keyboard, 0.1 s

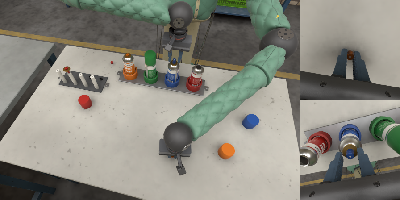R 93 594 579, 0 100 0, -97 0 24, 30. L 71 749 202, 0 100 0, -100 0 9, 13. Base. Camera 764, -2 85 53, 100 3 0

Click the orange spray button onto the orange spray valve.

R> a1 r2 L> x13
